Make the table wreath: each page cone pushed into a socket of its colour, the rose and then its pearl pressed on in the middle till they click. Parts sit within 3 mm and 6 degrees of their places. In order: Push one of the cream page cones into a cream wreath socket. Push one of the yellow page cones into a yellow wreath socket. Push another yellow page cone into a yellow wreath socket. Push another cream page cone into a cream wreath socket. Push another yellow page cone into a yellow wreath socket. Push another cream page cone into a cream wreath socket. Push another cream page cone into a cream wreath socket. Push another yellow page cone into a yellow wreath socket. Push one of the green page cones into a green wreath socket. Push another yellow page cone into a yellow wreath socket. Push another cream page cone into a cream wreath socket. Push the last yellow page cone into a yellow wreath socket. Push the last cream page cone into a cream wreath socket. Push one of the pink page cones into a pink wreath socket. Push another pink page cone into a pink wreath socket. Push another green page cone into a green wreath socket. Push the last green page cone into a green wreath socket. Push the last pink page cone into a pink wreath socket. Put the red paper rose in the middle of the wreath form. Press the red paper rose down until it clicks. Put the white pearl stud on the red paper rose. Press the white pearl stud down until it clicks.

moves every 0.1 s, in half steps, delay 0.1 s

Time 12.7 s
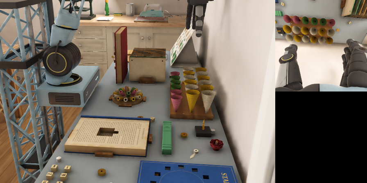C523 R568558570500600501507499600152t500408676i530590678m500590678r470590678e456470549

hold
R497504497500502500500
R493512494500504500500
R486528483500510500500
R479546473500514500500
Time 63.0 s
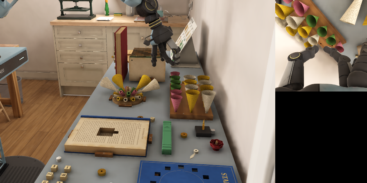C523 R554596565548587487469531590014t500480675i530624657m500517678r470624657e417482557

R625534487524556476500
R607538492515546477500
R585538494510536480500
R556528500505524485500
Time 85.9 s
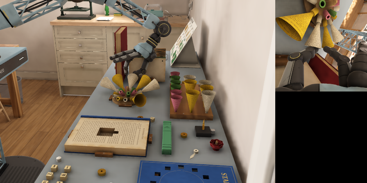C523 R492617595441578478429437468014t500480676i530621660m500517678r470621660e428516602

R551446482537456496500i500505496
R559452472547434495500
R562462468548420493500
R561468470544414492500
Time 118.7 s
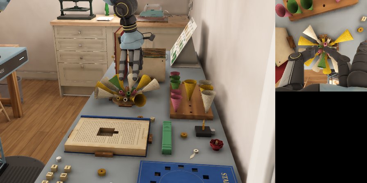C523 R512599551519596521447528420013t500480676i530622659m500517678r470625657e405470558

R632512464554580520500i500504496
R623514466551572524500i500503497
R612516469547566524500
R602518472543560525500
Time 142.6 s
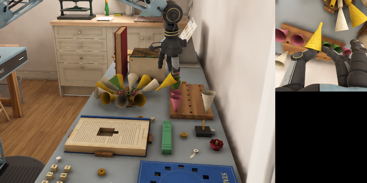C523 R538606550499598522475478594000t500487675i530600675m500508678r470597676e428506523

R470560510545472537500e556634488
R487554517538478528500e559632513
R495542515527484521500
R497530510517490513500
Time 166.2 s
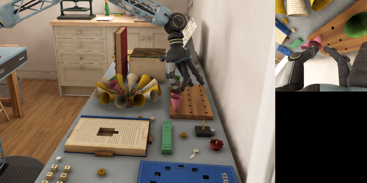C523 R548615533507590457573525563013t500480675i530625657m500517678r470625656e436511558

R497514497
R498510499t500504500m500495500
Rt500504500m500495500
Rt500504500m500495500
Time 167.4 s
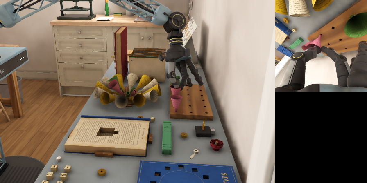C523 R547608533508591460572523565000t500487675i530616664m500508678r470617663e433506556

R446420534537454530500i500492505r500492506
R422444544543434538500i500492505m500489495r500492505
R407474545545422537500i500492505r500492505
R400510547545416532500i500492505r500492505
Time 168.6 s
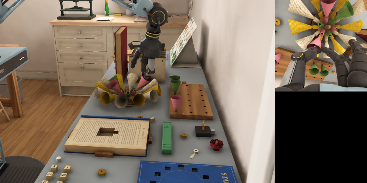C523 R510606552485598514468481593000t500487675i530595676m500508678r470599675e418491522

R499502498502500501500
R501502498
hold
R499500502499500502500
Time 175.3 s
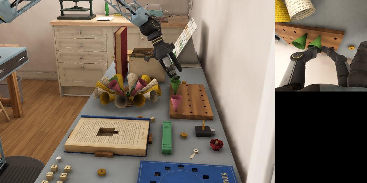C523 R547618580545584469519524595000t500487676i530622659m500509679r470622659e426495571

R500494500t500504498i500499500m500492496r500499500
R500488500t500506496i500495504m500487493r500495504
R500474500i500493506m500489495r500493506
R500462500502502501500t500507497i500494505m500488495r500494505
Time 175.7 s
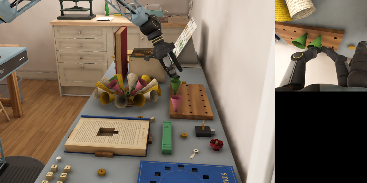C523 R547616580545584469519524595000t500487675i530616665m500508678r470616665e425494570

R504444495507504504500i500495503r500495503
R508428486512504508500i500495503r500495503
R501416469518502518500e486474442
R485414458519494527500e484472441
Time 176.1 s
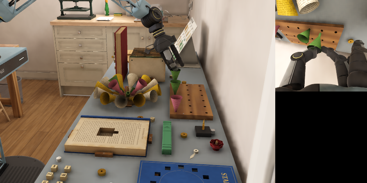C523 R548603577539588475520519596000t500487675i530604673m500508678r470604673e423490563

R458434460512470537500e482472434
R431462467500448542500e481478430
R412492474493430544500e483482432
R403512483492422541500e484486441
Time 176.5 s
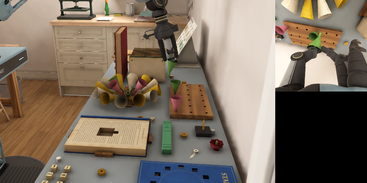C523 R538594571523596485492517598000t500487675i530603674m500507678r470603674e418484550

R396532492492416539500e487490446
R393548501495414536500
R397550509500418534500
R410546515504432528500
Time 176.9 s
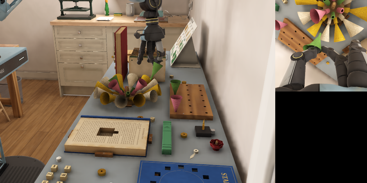C523 R515601571504599489431511571000t500487675i530603674m500507678r470603674e415482540

R431536515504450520500
R455526512502468513500
R473514507502482507500
hold
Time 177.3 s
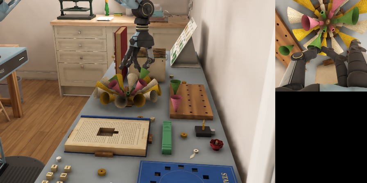C523 R505607573497600491414503552000t500487675i530603674m500507678r470603674e415482536

R496502501
hold
hold
R500500500499500502500
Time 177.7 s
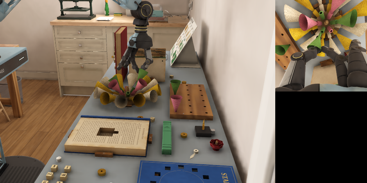C523 R504607573497600491414502550000t500487675i530603674m500507678r470603674e415483536

R498500499501502504500
R498504499500504506500
R495506496
R494508498
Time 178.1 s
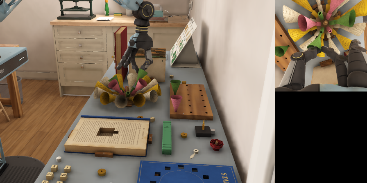C523 R503608573493599492414499552000t500487675i530603674m500507678r470603674e416484536

R493510496
R493510496
R493510494
R495510496
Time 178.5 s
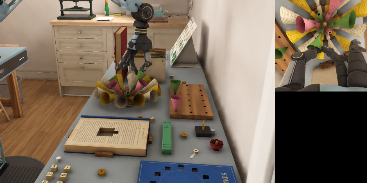C523 R502610572494599492414499552000t500487675i530603674m500507678r470603674e416484535

R495510496
R495510496
R493508496
R493508496
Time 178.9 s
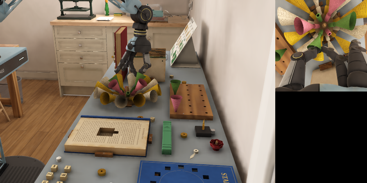C523 R501612571494599492414499552000t500487675i530603674m500507678r470603674e416484535

R493510496
R495510496
R495508496
hold
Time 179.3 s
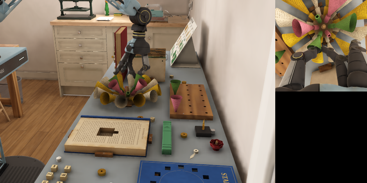C523 R500614571494599492414499552000t500487675i530603674m500507678r470603674e416484534

hold
hold
hold
R500500500
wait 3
Rt500504498i500503498m500494497r500503498
R498502499t500501500i500501500m500499500r500501500
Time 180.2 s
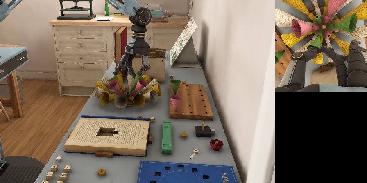C523 R500614571494599492414499552000t500487675i530602674m500508678r470602674e416484534

Rt500499500m500501500
hold
Rt500498500m500500499
Ri500499501m500501500r500499501
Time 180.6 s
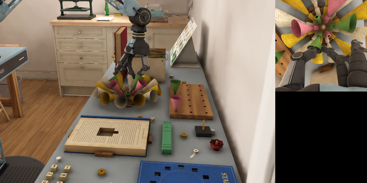C523 R499614571494599492414499552000t500486675i530603673m500509678r470603673e416484534

Rt500495500i500504498m500505500r500504498
R502498501t500492500i500512492m500509500r500512492
R505490506t500494500i500513491m500507500r500513491
R512478510t500497500i500508494r500508494
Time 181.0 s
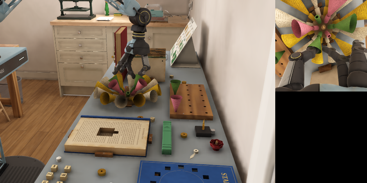C523 R500614571494599492414499552013t500480675i530612668m500516678r470612668e416484534

R527458508501498496500t500501500i500510492r500510492
R548446502501502490500t500501500i500510492r500510492
R580456491501528477500
R609480485501554463500
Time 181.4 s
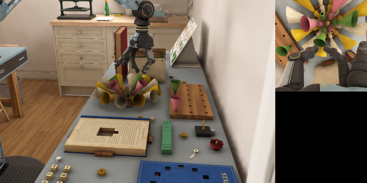C523 R512604571503600492421507561014t500480675i530622660m500517678r470622659e415483536

R620504482503568455500i500503497r500503497
R616516481504572451500
R604524481506566454500i500503497r500503497
R591530483507556456500i500504496r500504496
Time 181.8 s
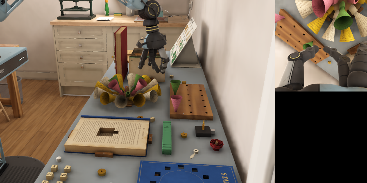C523 R535607567528595488462523590014t500480675i530622660m500517678r470622660e419485545

R567528485506540464500i500504496r500504496
R543520488506526475500
R523510494502514486500i500504496r500504496
Ri500503497r500503497
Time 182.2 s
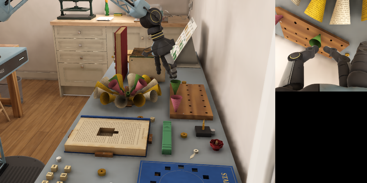C523 R544611565539591485481524595014t500480675i530622660m500517678r470622660e421488552

hold
hold
hold
R501510496501498498500
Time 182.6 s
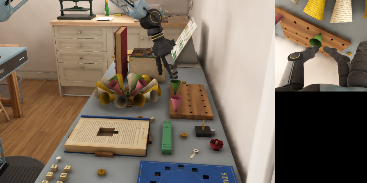C523 R544611565540590485482524595014t500480675i530621660m500517678r470621660e421488553

R502520494501498496500i500503497r500503497
R500528492
R500526494i500504496m500498500
R499522496t500504500m500495500r500504496
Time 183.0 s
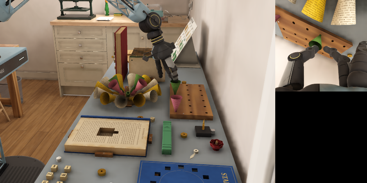C523 R544616564541590485482524595013t500480675i530620661m500517678r470620661e422489553

R501516496
R501508498m500495500
Rt500504501m500495500
R498500499t500504501m500495500
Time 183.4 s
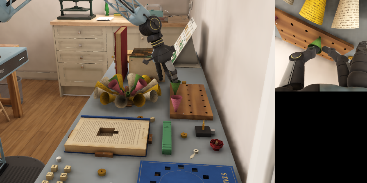C523 R544618564542590485481524595004t500484676i530620661m500511678r470620661e423490553

Rt500504500m500495500
Rt500505500
R500498500t500502499i500504496m500496498
R500488500t500505498i500502499m500492496r500502498
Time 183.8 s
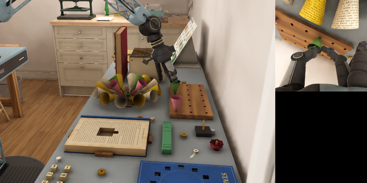C523 R544618564542590485481524595000t500487677i530620661m500509679r470620661e423490553

R499474498t500507496i500497502m500487493r500498502
R494450492502502501500i500493505m500488494r500494505
R485430481503506503500t500508497i500492506m500488495r500493505
R463420457507512504500i500492506r500493505
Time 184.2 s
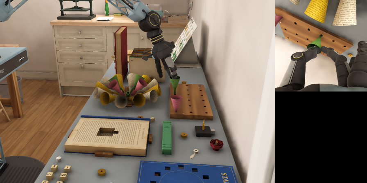C523 R543609562541590485483523596000t500487676i530615665m500508678r470614666e419485551

R442418437512518508500i500492505r500495504
R422428418517524511500i500492505r500494504
R411442413519528514500i500492505r500496503
R401468414523530515500i500492505r500498501
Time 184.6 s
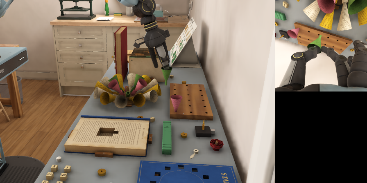C523 R529595547533594489497513599000t500488676i530606671m500508678r470605672e406473539

R394488422528534517500
R392520434536538519500
R395542454542542519500
R406556480544542520500
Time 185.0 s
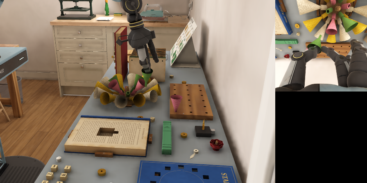C523 R507597535522597504521491597000t500488676i530600675m500508678r470603674e395467525

R421552499545540518500
R445540509535530515500
R465526506524518511500
R484514506513508506500
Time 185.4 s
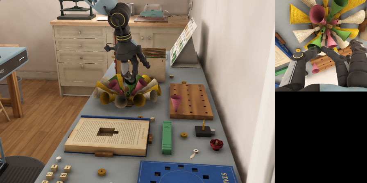C523 R495605536516596523543472586000t500488676i530600675m500508678r470603674e392469514

hold
R498502499
hold
hold
R500502500501500502500
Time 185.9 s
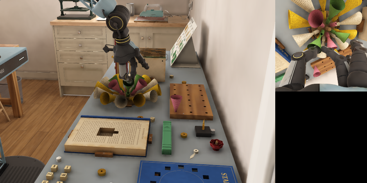C523 R494606536515596525544471585000t500488676i530600675m500508678r470603674e392470513

R501504502503498503500
R503506503505498504500
R501508504
R500508506
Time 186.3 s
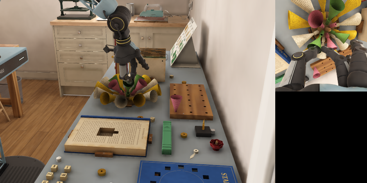C523 R494607536513595528544469584000t500488676i530600675m500508678r470603674e394472511

R499508510
R500510508
R498510506
R498510506
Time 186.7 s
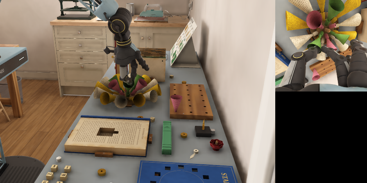C523 R494609538513595528544469585000t500488676i530600675m500508678r470603674e395472511

R498510508
R500510508
R500510508
R498510506
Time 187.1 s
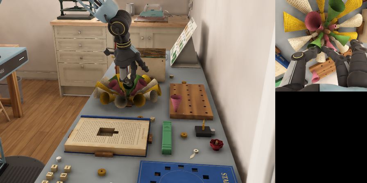C523 R494611539513595528544469584000t500488676i530600675m500508678r470603674e396473512

R498510506
R498506506
R498504506
R499502502
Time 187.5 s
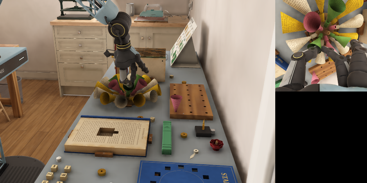C523 R494612541513595528544469584000t500488676i530600675m500508678r470603674e396473512

hold
hold
hold
R499502502t500505498m500491497r500504498
Rt500501499m500497499r500501499
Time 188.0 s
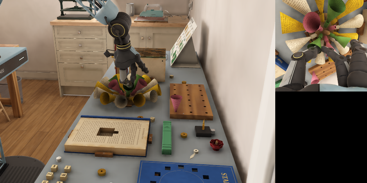C523 R494612541513595528544469584000t500488676i530600675m500508678r470603674e396473512

Rt500499500m500501500r500499500
Rr500499501
Rt500499500m500501500
Rt500499500
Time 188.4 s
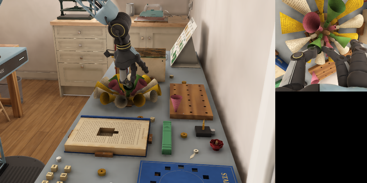C523 R494613541513595528544469584000t500487676i530600675m500510678r470603673e396474512

Rt500496500i500503498m500504500r500502499
R500498500t500492500i500511493m500509500r500509494
R501488496t500494500i500515491m500507500r500510493
R503476490498500499500t500497500i500516489r500515489
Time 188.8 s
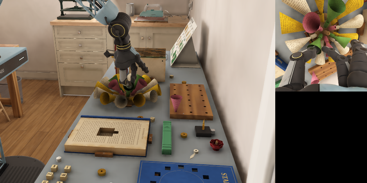C523 R494612541513595528544469584010t500482676i530605671m500515678r470608671e396473512

R519460479493504502500i500513490r500512491
R538452470486510504500i500506495r500509493e505492526
R574460464477518508500i500505496r500505496e533512531
R601480463466524509500r500505495e562540531
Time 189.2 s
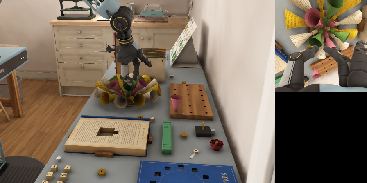C523 R501604535512597519550478584014t500480676i530617664m500517678r470620661e397472516

R615498465462528509500i500505496r500505495e583562531
R614506467460528507500i500505496e587574530
R610510466460528503500i500505496e590578548
R611516464458528500500i500504496e593584572
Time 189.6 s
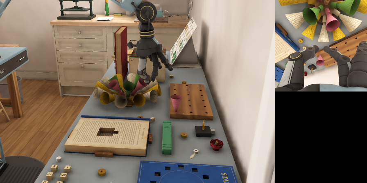C523 R521603528508600495564499577014t500480676i530621660m500517678r470620661e414487522

R611522464456528499500e597596587
R599526463456526499500e589604585
R582532462461522497500i500501499
R555530470471516498500
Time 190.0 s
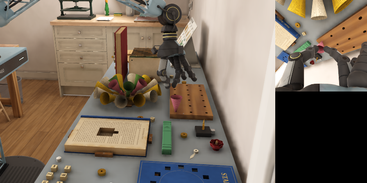C523 R541607520503595468577519561014t500480676i530625657m500518678r470620661e432507537

R532520478482510497500
R514510488490504497500
hold
hold
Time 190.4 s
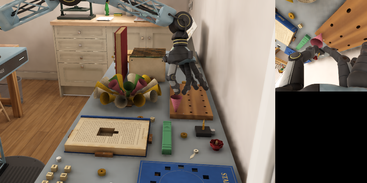C523 R547611516501591458581524553014t500480676i530625657m500518678r470620661e436514541

hold
hold
R499510504498500499500
R496520505
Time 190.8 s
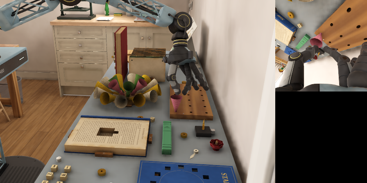C523 R547611516502590457581524553014t500480676i530625657m500518678r470620661e436514541

R495528503
R496526499t500502500m500497500
R497522497t500505500m500494500
R496516499t500505500
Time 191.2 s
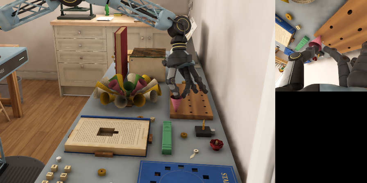C523 R547616517502590456581524553012t500481676i530625657m500516678r470620661e437515542

R498508499t500505500m500494500
Rt500505500m500494500
Rt500505500m500495500
Rt500505500
